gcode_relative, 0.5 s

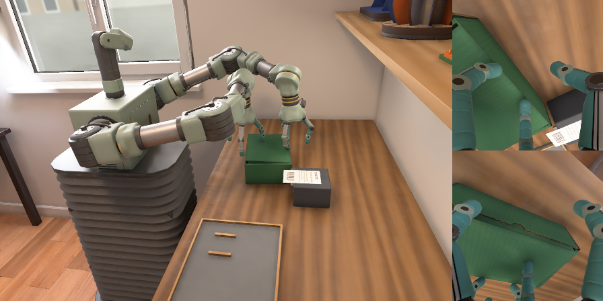R 433 129 100, 0 5 -100, 1 100 5, 129, tips 0 -73 146, 63 37 147, -62 36 147. L 619 145 100, 12 0 -99, 99 3 12, 72, tips 0 42 146, 36 -26 147, -37 -26 147. Base. Camera 596 -934 622, -19 87 -46, 98 18 -7

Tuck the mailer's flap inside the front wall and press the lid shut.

T1 G91 G1 X-1.4 Y-2.5 Z-4.7 A-3.3 B-0.3 C-0.3 S128.5
T1 M100 (middle) -1.2 -0.9 -0.7
T2 G91 G1 X0.0 Y0.0 Z0.0 A0.0 B0.0 C0.0 S79.2
T2 M100 (index) -0.7 4.8 0.2
T2 M100 (middle) 1.1 4.1 0.4
